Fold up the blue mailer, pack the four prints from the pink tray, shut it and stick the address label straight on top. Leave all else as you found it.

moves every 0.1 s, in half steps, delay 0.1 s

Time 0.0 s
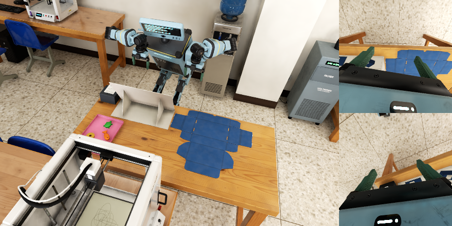C544 R462764648500600500589500455110e402723693 L559753600500600500590500456110e621709643

hold
R500498500 L500498500
R500490500e498508492 L500490500e500488502
R500480502e497510488 L500478502e499476506
R500472502e500500490 L500470502e499466506
R500464502e502490491 L500464500e497460507
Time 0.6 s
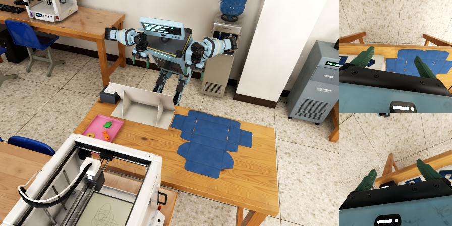C544 R462761648500600500589500455110e402724692 L559749600500600500590500456110e621705644

R500454500e505482493 L500456500e497454507
R500450500e507476492 L500448500e496452509
R500450500e507474494 L500450500498500500500e495454507
R500456500e505474497 L500458500e497456507
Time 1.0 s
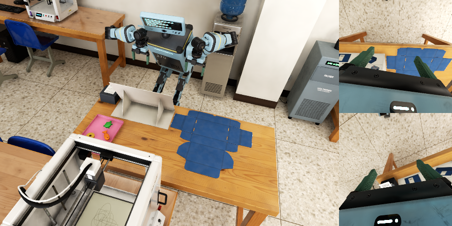C544 R462752648500600500589500455110e403721691 L559741600500600500590500456110e620697645

R500458500e506470499 L500458500e497456505
R500460500498500500500e504470499 L500458500e497456505
R500458500e504468499 L500458500e497456505
R500456500e506466499 L500456500e497456505
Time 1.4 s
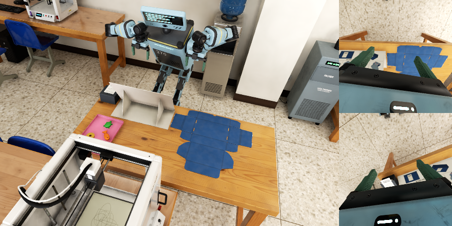C544 R462742648499600499589500455110e404715690 L559731600500600499590500456110e619688646

R500458500e506466501 L500458500e499456504
R500458500e506466501 L500458502e499456504
R500458500e506462501 L500458500e499454506
R500456502e507460503 L500454500e497452507
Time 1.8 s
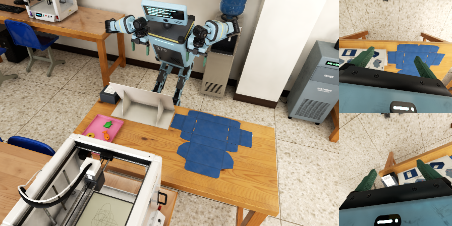C544 R462732648499600499589500455110e405705691 L559720600500600499590500456110e619676648

R500454500e507460503 L500452500e497452507
R500456500e507462503 L500456502e499452506
R500456502e507458505 L500456502498500500500e500450508
R500456502498500502500e508456507 L500456500e500450508
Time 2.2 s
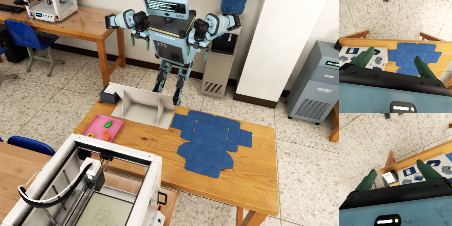C544 R462723648499600499589500455110e406699691 L559712601500600499590500456110e618668649

R500456500e508458508 L500456500e498450509
R500458500e508458510 L500458500e498450509
R500458502e509458512 L500456502e498448509
R500454502e511454514 L500454502e496446511
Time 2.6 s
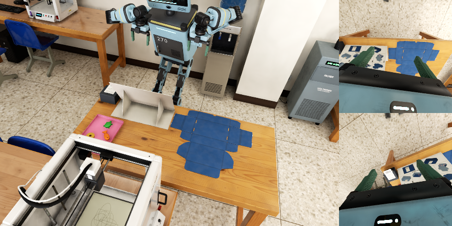C544 R462712648498600498589501455110e408687694 L559701601499600498590500456110e617654651

R500456500e512456516 L500456500e494446511
R500462500e514460517 L500462500e494450511
R500464500e516460519 L498462498e492450512
R500470498e519464520 L500468498e490454510
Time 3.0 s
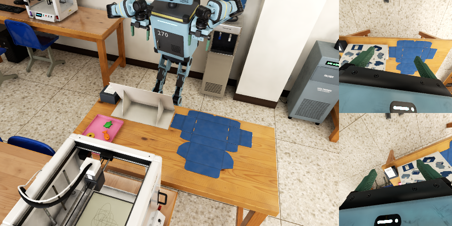C544 R462704648498600498589501455110e410680696 L559693601499600498590500456110e616646653

R500480498502500500500e519470522 L497480497502500500500e488460509
R497492497e516484515 L497492497e488476503
R497502495502500498500e507500505 L497502495502500500500
Re501510496
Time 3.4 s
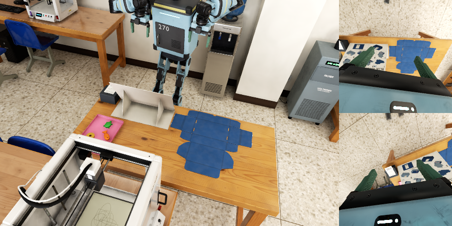C544 R462699648499600499589501455110e415675701 L559688600500600499590500456110e613637654

R500498500500500500500 L500498498
hold
hold
L500496502500500500500
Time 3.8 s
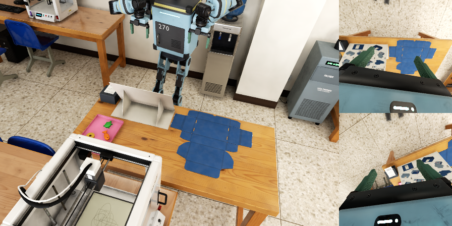C544 R462700647500600500589500455110e414675700 L558689600500600500590500456110e613638653

hold
B501502500
B501505501
B502507501
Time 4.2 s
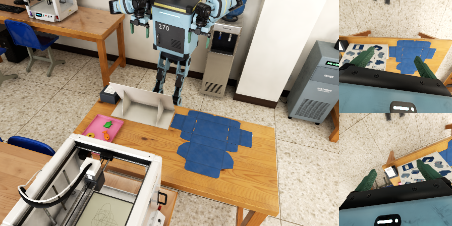C544 R462700647500600500589500455110e415675699 L558689599500600500590500456110e614638653

B503509502
B503512502
B503514502
B504515502
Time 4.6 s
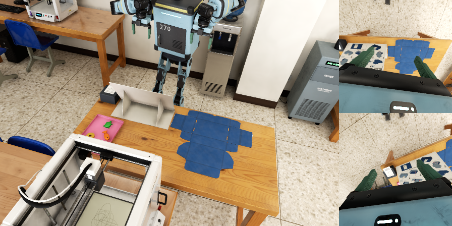C544 R466700644500600500590500456110e419675696 L563689597500600500590500456110e618638650

B505517503
B506520504
B506522504
B506523504
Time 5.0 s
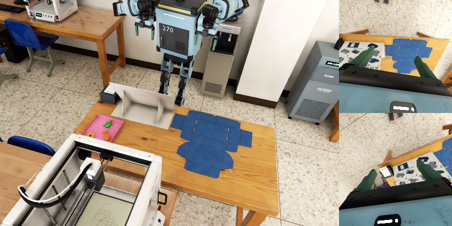C544 R472700639500600499590500456110e424675691 L569688592500600500590500457110e623637647

B507525504
B507527504
B508528505
B508530505
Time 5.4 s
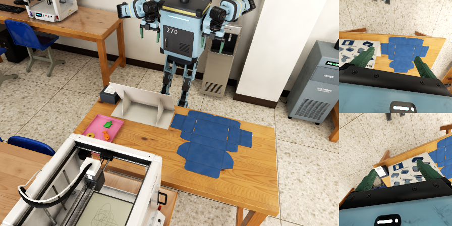C544 R483700630500600500591500458110e435675680 L580688585500600500591500458110e635638639

B509532505
B509533505
B509534506
B509535506
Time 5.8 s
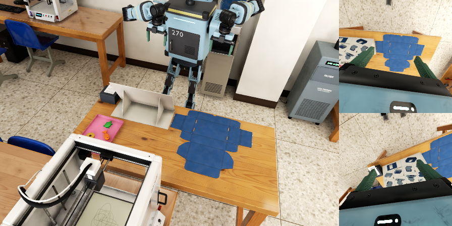C544 R495700619500600500591500459110e447675668 L593689576500600500592500460110e647637631

B510536506
B510537507
B510539507
B510539507
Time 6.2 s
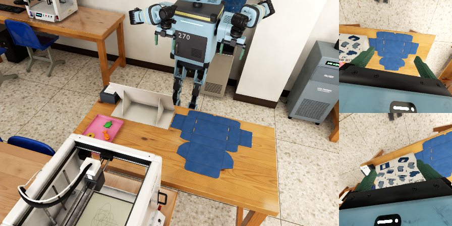C544 R510700608500600500592500461110e461675656 L609688566500600500592500462110e662637622

B511540506
B511540507
B511540507
B511541507
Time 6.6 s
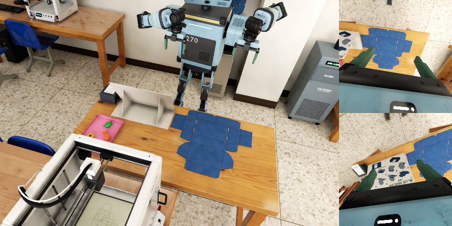C544 R524700597500600499593500462110e472675646 L623688558500600500593500463110e673637615

B511541507
B511541507
B511541507
B511541507
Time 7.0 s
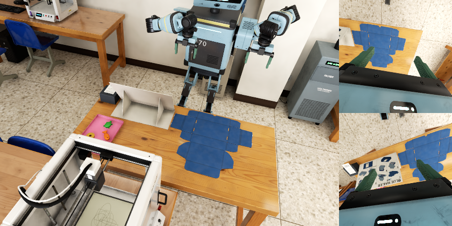C544 R542700584499600499594500465110e491675629 L643688546500600500594500465110e694637604

B511541507
B511540506
B511539506
B511539507
